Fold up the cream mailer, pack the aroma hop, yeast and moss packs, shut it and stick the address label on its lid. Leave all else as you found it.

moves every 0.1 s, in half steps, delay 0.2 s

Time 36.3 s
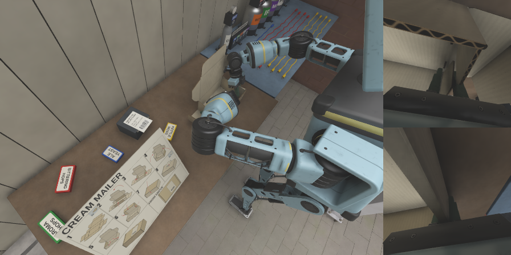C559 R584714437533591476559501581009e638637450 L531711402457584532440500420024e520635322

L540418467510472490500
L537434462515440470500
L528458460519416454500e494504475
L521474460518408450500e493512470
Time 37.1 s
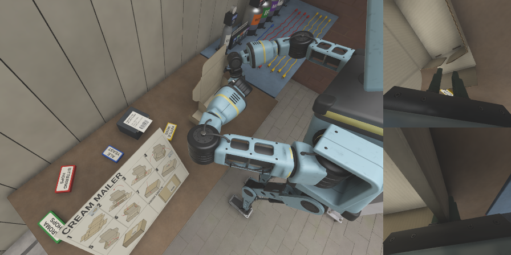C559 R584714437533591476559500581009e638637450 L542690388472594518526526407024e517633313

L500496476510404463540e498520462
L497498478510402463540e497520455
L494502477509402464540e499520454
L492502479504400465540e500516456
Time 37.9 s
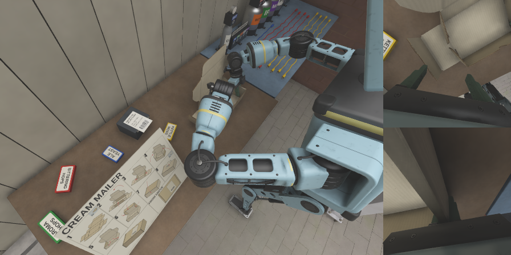C559 R584714437532592476559500581009e638637450 L540689378506599515596490527100e516641297

L492500489500424476506
L495500496499464488500
L498502501
hold
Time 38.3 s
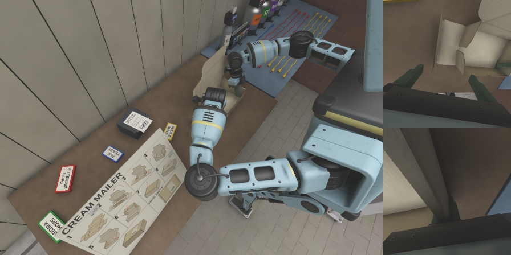C559 R584714437532592476559500581009e638637450 L539688374516596522558473577110e517642287

L502518503
L505544507500500500500
L510562517498500501500
L517566527495500503500
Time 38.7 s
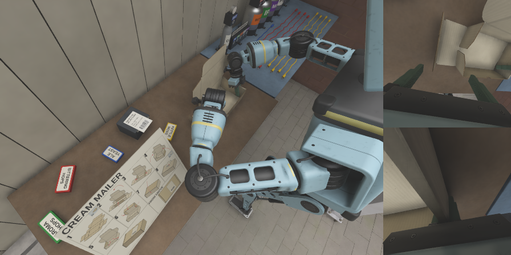C559 R584714437532592476559500581009e638637450 L539691375516596522557473577110e517643287

L519552526495500503500
L510526515
L502506506
hold
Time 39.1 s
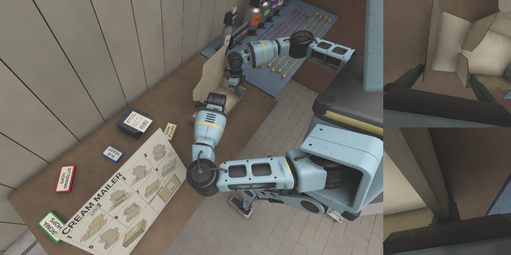C559 R584714437532592476559500581009e638637450 L543703379514597519558476578110e519650293

L498502501
hold
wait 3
L498502504
hold
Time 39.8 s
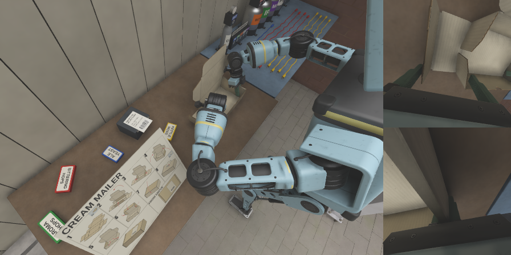C559 R584714437532592476559500581009e638637450 L543703379514597520558476578110e519650293

hold
hold
L509536509489500508500
L518568514479502515500
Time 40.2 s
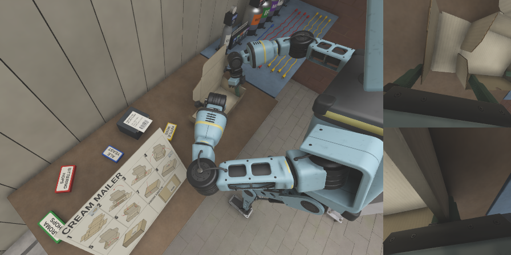C559 R584714437532592476559500581009e639637450 L543703380514597520558476578110e519650293

R508512501494500492500 L517568513480502514500
L506548508487500509500e511512536
L507526510
L510506517498500501500
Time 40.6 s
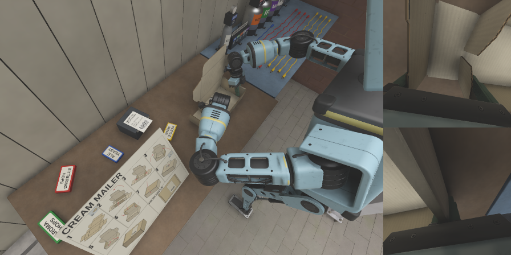C559 R584714437532592476559501581009e639637451 L545715382506600508559490580110e522655302

L512494516
L509480513
R507512495 L508458514508502494500
L510442517516500488500
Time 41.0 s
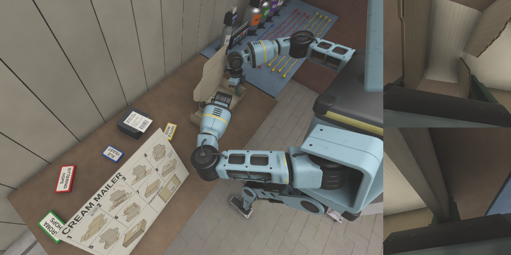C559 R584714438532592477558500581009e639637450 L546716383504600505559494581110e523655307

L513434522528500480500
L516432526536502474500
L521438529541502471500
L523450533543502467500e498504450
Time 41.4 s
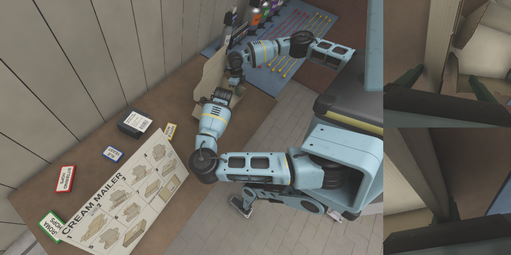C559 R584714438532592477559500581009e639637450 L548703386513598518558478579110e521652303

L527468537540506459500
L528488539533510457460
L523508533522508469460
L516524523514504485465
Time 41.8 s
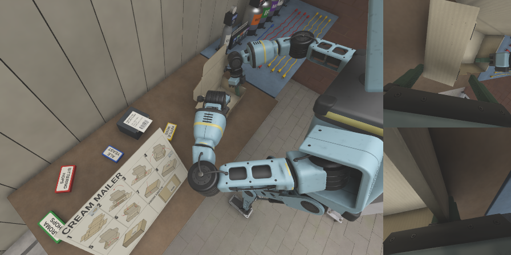C559 R584714438532592477559500581009e639637450 L551691390536584541550446567110e520652293

L509526513
L503520505
hold
L501502502499502498493
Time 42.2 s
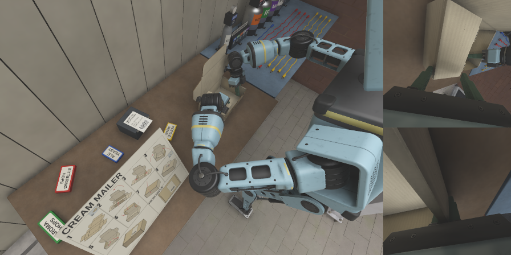C559 R584714438532592477559500581009e639637451 L554693394544578545546437563068e522655292

L503518500479506505500
L506534501460510509493
L503538500454510511500
L501536502455510510492
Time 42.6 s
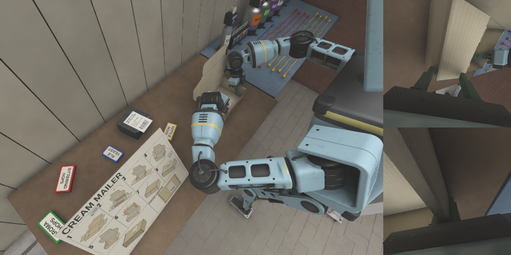C559 R584714438532592477559500581009e639637451 L554696393543583536550445567055e522655295

L499532498457508509500
L500530500461506508490
L496530498467504506500
L499528498472504503490
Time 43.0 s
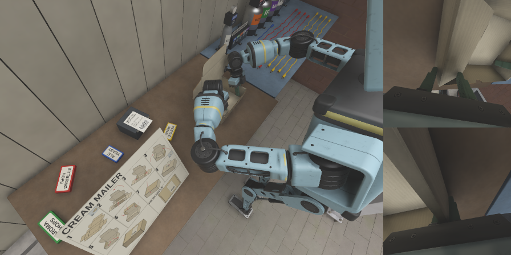C559 R584714438532592477559500581009e639637451 L554702392537593503557474578041e523653312

L495530493476502500490
L498530494479502498490
L493532487480502500485
L493532487483500500490
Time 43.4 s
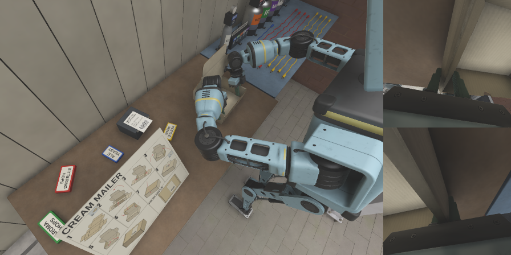C559 R584714438532592477559500581009e639637451 L553707391535592483559492580025e526652323

L496526491490500500493
hold
hold
L499512496
